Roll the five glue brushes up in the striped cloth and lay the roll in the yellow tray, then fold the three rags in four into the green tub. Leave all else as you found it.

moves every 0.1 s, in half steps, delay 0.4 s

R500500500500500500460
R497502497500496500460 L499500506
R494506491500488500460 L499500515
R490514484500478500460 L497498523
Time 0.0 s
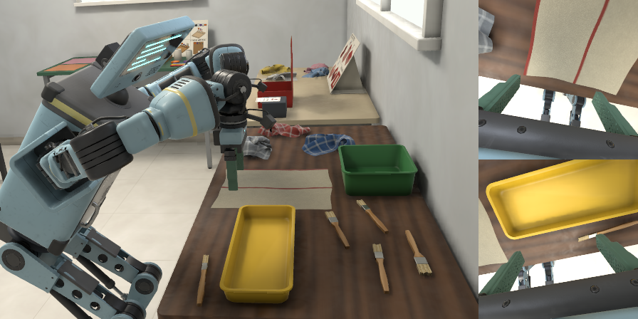C521 R492617521500600500488500401110e428581482 L491623628500600500489500401110e468580701

R487518478500468500460 L498498533
R483522473500464500470 L497498538
R483522473500462500500 L497498540
R483520473500464500500 L497496540
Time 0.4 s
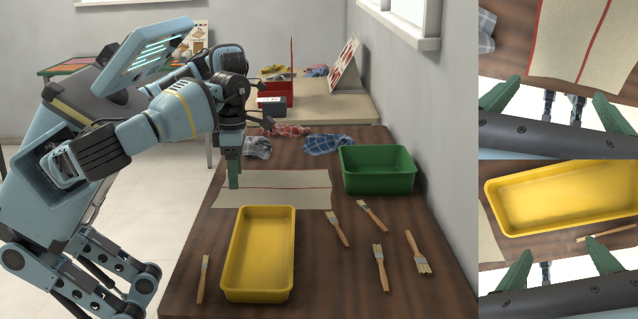C521 R491617520500600500494500400073e428581482 L491623630500600500489500401110e468580703

R483520473500464500500 L498496542
R483522473500464500500e475512483 L497498540
R484522475500462500500 L497498540
R484520475500462500500 L497498540e478498530
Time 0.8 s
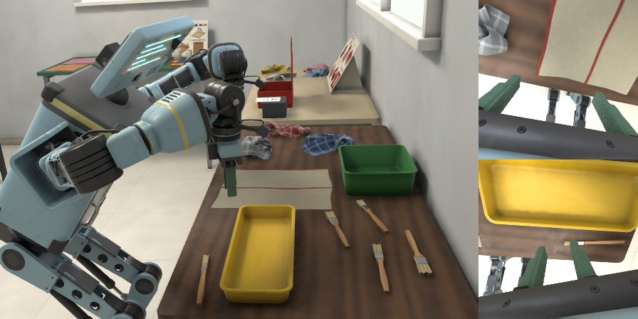C521 R488622514500600500521500402036e424586477 L490622638500600500489500401110e465582709

R483522473500464500500 L497496540e478500530
R483522473500464500500 L497496540
R483522473500464500500 L497500540
R483522473500464500500 L497498540
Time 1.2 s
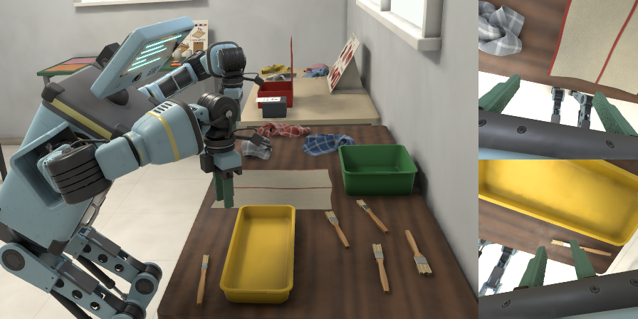C521 R484627508500600500547500412036e419589473 L489622647500600499489499401110e461583716

R483522473500462500500 L497498540
R483520473500462500500 L497498540
R483520473500464500500 L497498540
R484522475500464500500 L497498540
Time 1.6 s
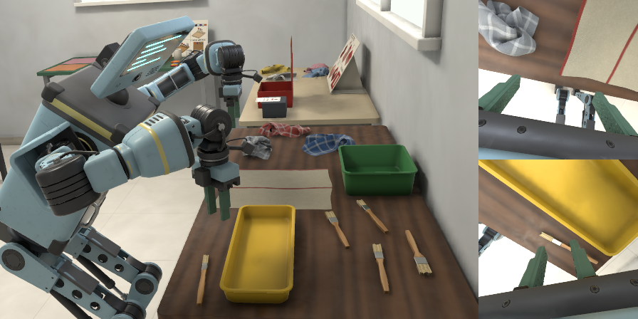C521 R481631503500600500569500428036e413593470 L489621655500600499489499401110e457584723

R483522473500464500500 L497498540
R483522473500464500500 L497498540
R483522473500462500500 L497498540e476506522
R483522473498462499500 L497498540e474504522
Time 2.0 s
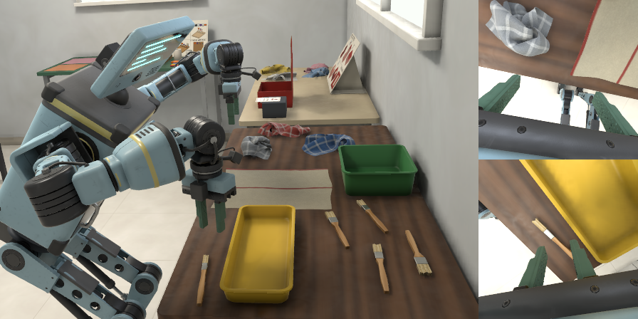C521 R477636497500600500586500450036e408597467 L488621664500600499489499401110e452587729

R481522474498464499500 L497496540
R485518479500468500500 L498496533
R490514482500476500500 L498498527
R495508489500486500500 L500500516
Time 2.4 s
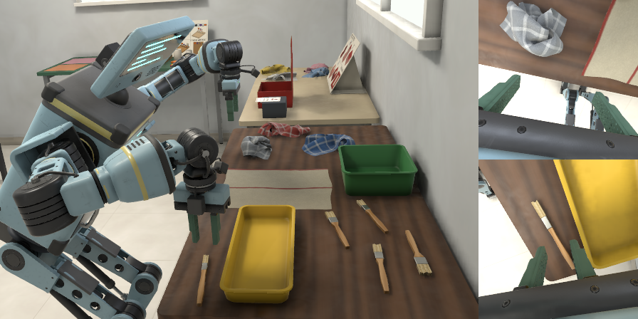C521 R473641491500600500597500476036e403600465 L487620673500600499489499401110e447589734

hold
hold
R500504500
R500528502
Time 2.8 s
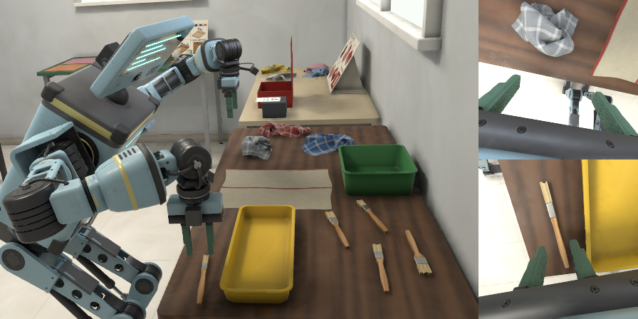C521 R470644486500600500600500497036e398603464 L487620679500600499489499401110e443591738

R499554502
R500566502e496508499 Le500500500
R500562502
R500536502500498500500
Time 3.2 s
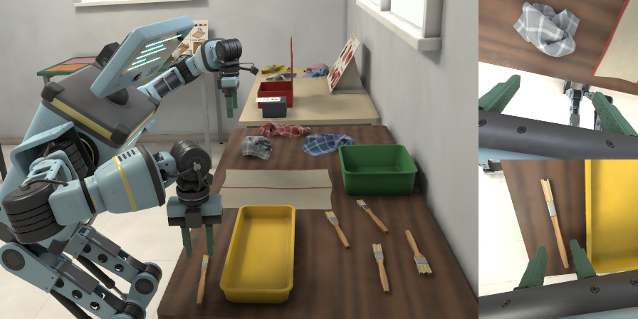C521 R470646486500600500600500498036e398603464 L487620680500600500489500401110e442591738

hold
R500500500
hold
hold
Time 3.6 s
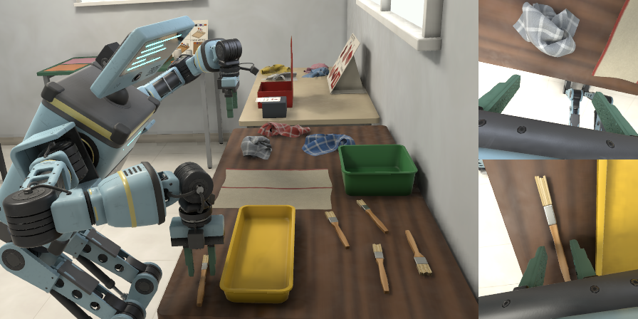C521 R470659487500600500600500498036e397605463 L487620680500600500489500401110e442591738

R500504500
R500506500
R500508500
R500508500500502500500
R500508500
R500508500
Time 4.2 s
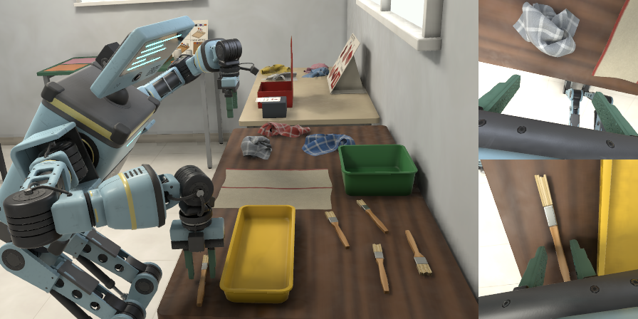C521 R470659487500600500600500499036e397606463 L487620680500600500489500401110e442591738

R500508500
R500506500
R502506500
R502508500
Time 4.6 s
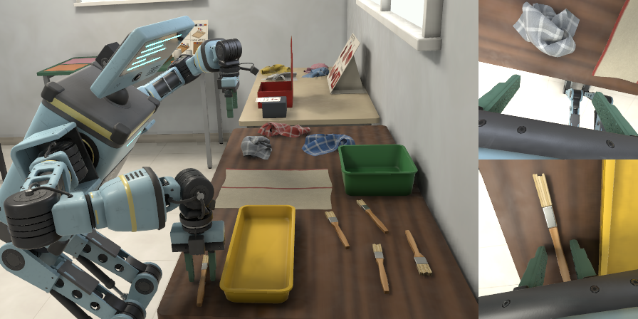C521 R470661487500600500600500498036e397606463 L487620680500600500489500401110e442591738

R500500500
hold
hold
hold
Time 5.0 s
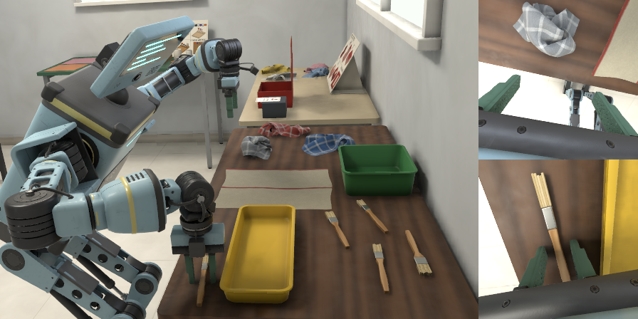C521 R470662487500600500600500498036e397606463 L487620680500600500489500401110e442591738

hold
hold
R500498500500500500493
hold
R500498500500500500493
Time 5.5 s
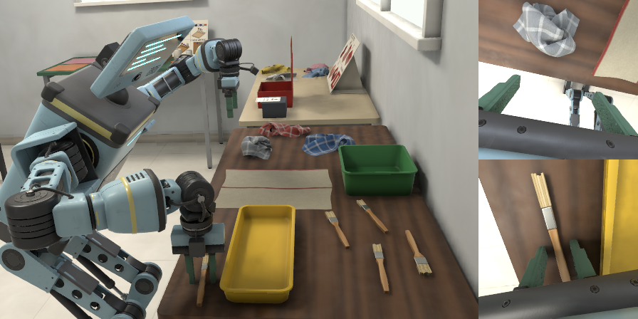C521 R470662487500600500600500498036e397606463 L487620680500600500489500401110e442591738

hold
R500500500500500500493
hold
R500500500500500500494
hold
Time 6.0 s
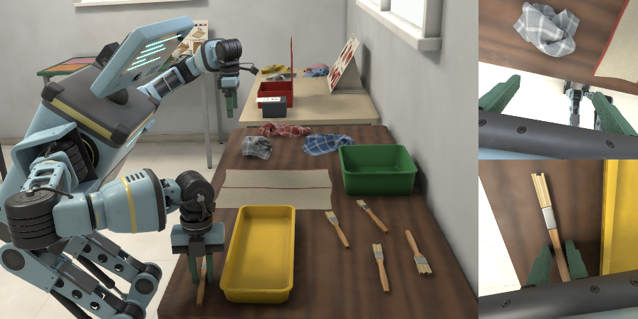C521 R470662487500600500600500498023e397606463 L487620680500600500489500401110e442591738

R500500500500500500495
hold
R500498500500500500495
R500480502
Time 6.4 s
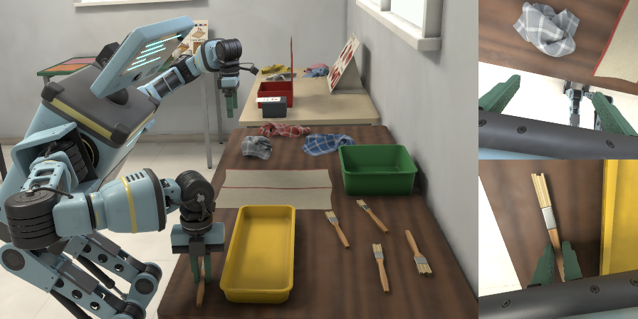C521 R470662487500600500600500498014e397606463 L487620680500600500489500401110e442591738

R500456502
R501428506
R501412512502502500500
R502414533
R501428555
R502454580498502500500e536468512
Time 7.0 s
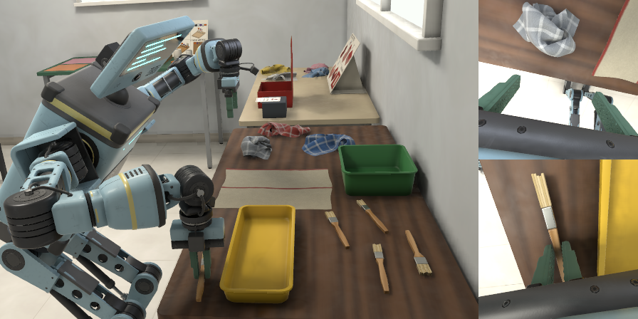C521 R470658487500600500600500498013e397605463 L487620680500600500489500401110e442591738

R502478594
R501492600500502502500
R501500600502502501500
R501502598502502500500
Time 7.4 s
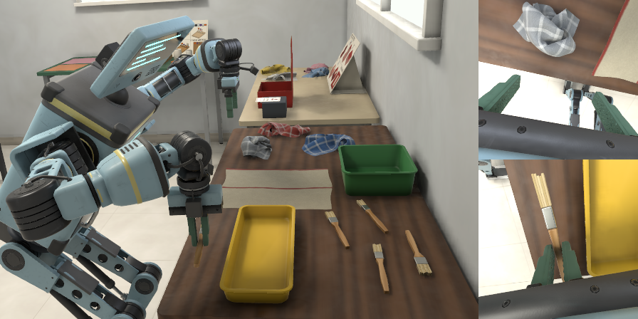C521 R471640494500600501600500497013e401601465 L487620680500600500489500401110e442591738

R501500598502502500500e554474528
R501498598
R501498600500502500500
R501500600
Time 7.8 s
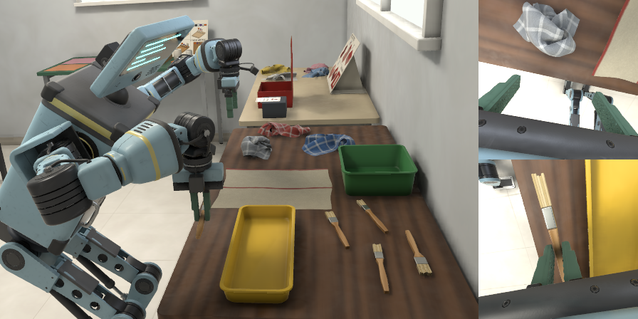C521 R471637515500600500600500495013e411596468 L487620680500600500489500401110e442591738

R501502598502502501500e563478549
R501500598502502501500e560474554
R501498600500502500500e562472563
R503500600500502500500
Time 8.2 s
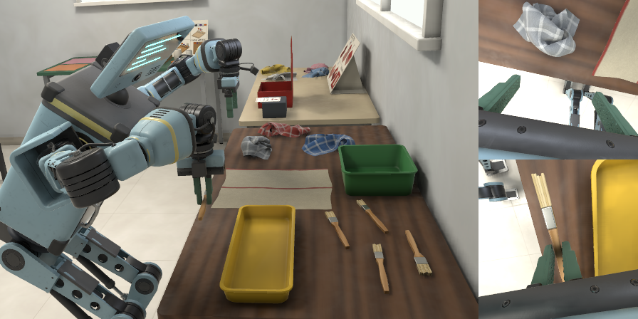C521 R471637536500600500600500494013e424591476 L487620680500600500489500401110e442591738

R501500600502502500500
R501500600502502500500
R500500597500502500500e548482581
R501500598500502500500e543480586
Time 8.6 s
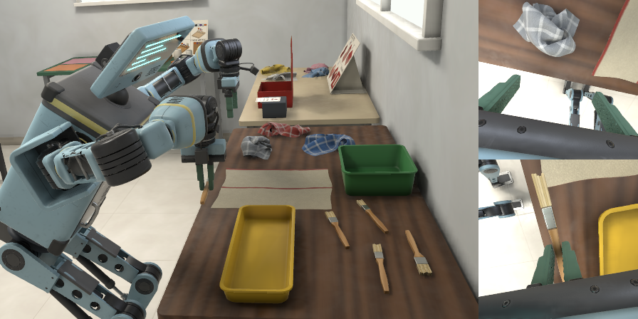C521 R471637558500600500600500492013e438585488 L487620680500600500489500401110e442591738

R503498600502502500500e537484588
R501498600502502500500
R500500597
R500500578500502500500
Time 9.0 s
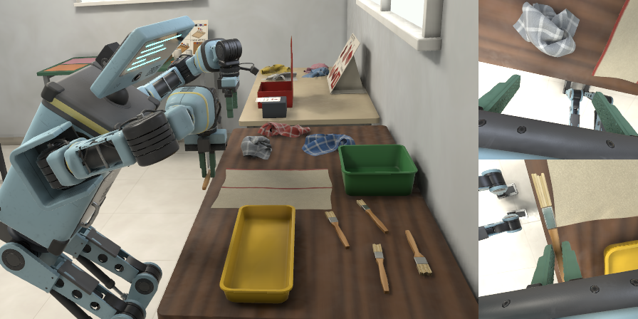C521 R471637580500600500600500491013e450582506 L487620680500600500489500401110e442591738

R501500557
R501500529
hold
hold
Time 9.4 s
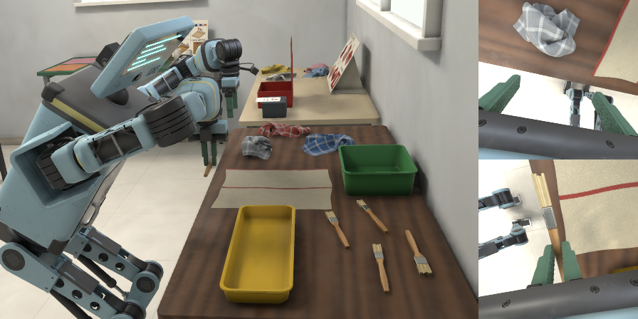C521 R471637601500600500599500489013e457580525 L487620680500600500489500401110e442591738

hold
B501500500
B507500500
B519500500
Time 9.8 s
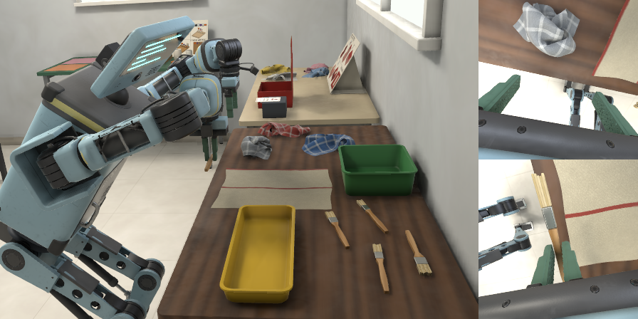C521 R471637609500600500599500488013e459580533 L487620680500600500489500401110e442591738

B533500500
B545500500
B555500500
B560500500
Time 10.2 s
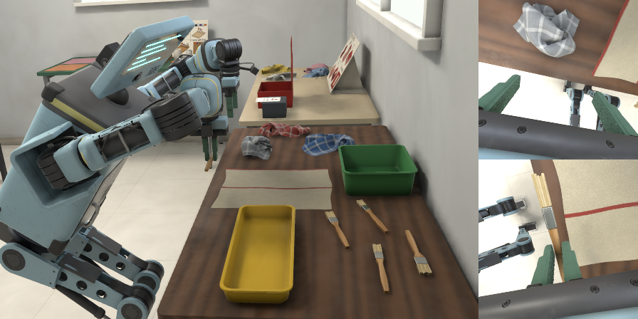C521 R472637609500600500599500489013e460580532 L487619680500600500489500401110e443591738

B562500500
B561500500
B556500499
B549500499
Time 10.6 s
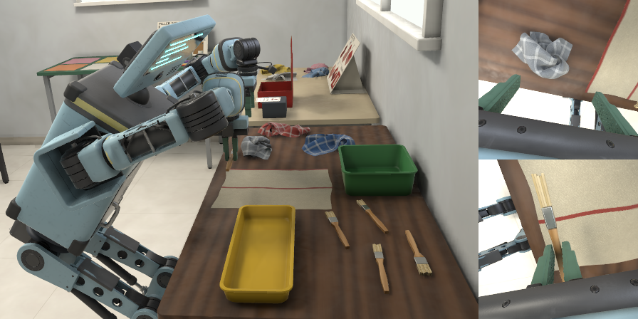C521 R490637606500600500599500488013e478580530 L506620678500600500489500401110e461591736

B539500500
B526500500
B512500500
hold
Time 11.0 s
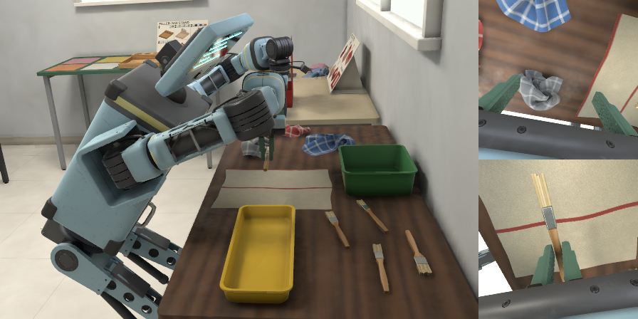C521 R517637603500600500599500488013e504580527 L532620674500600500489500401110e487591733

hold
hold
hold
hold
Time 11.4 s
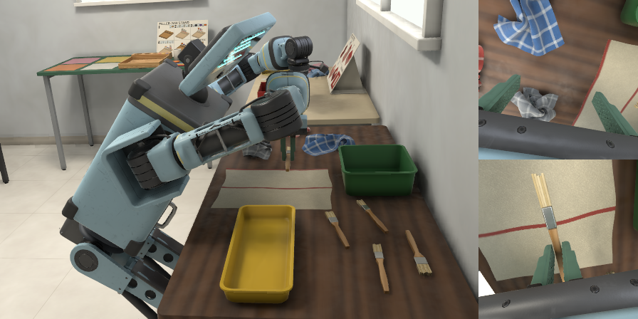C521 R529637602499600500599501488013e516580526 L545620673500600500489500401110e500591731

hold
hold
R500512502
R501526506
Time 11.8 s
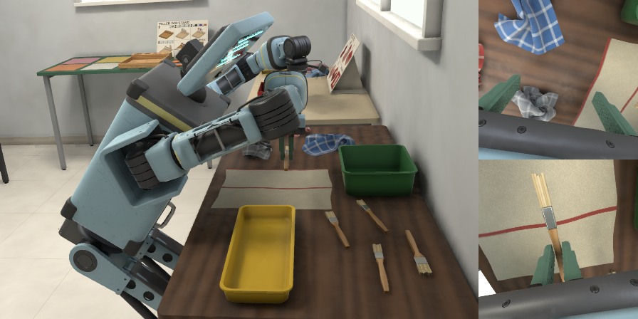C521 R528637602500600500599500488013e516580526 L544620673500600500489500401110e500591731

R500540510
R501550512
R501556512
R500556510e509522510
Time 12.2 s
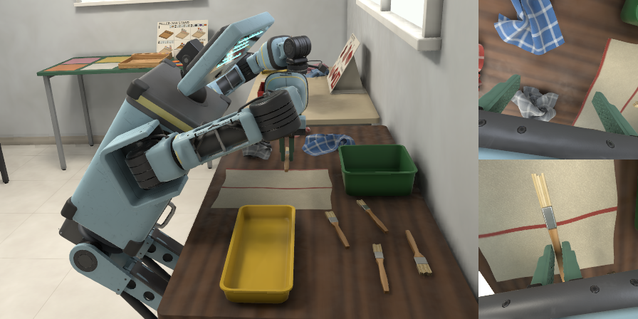C521 R528639602500600500599500488013e516580526 L544620673500600500489500401110e500591731

R500554508
R499554506
R501544504
R500532502
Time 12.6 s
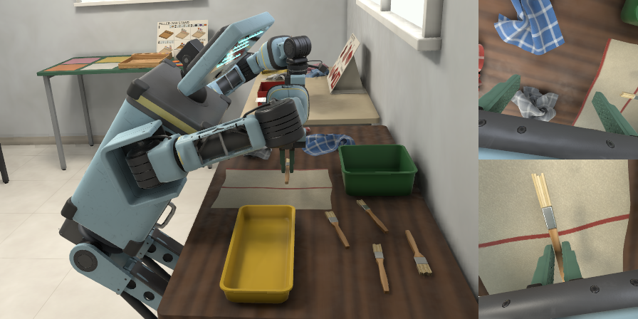C521 R529649604500600500599500488013e518586528 L544620673500600500489500401110e500591731

R500516500
R500504500
R500500500
hold
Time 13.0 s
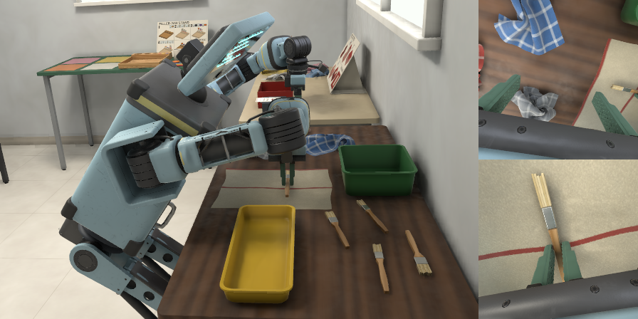C521 R529660606500600500599500488013e520591530 L544620673500600500489500401110e500591731

R500500500500500500519
hold
hold
hold
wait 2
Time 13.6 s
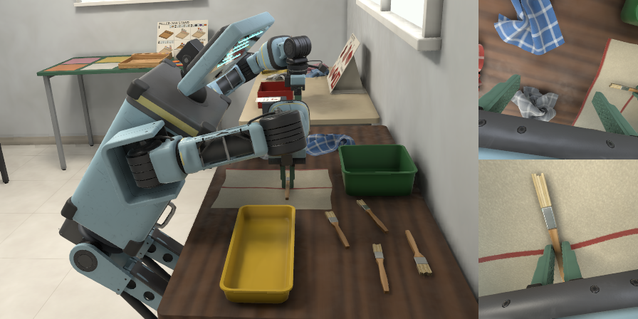C521 R529661606500600500599500488019e520592530 L544620673500600500489500401110e500591731

R500478500
R501454498
R507432484e488462482
R513424468e482456469
R523440441
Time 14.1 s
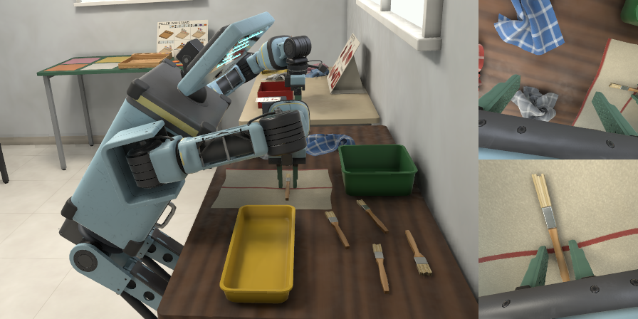C521 R529661606500600500599500488032e520592530 L544620673500600500489500401110e500591731

R534464418
R539482406
R539490404e477504427
R539492406e474502434
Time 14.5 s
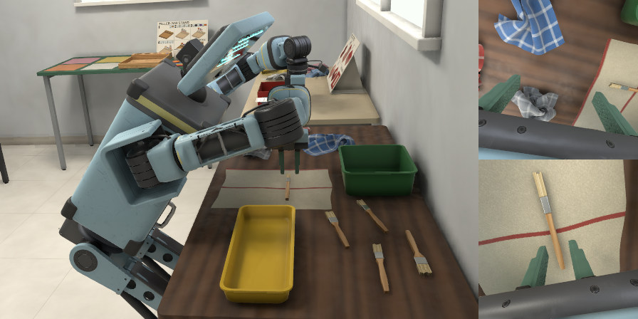C521 R531646601500600500599500488032e518585526 L544620673500600500489500401110e500591731

R539492406e472506435
R541494404e471510437
R539494406e471508445
R539494406498500499500
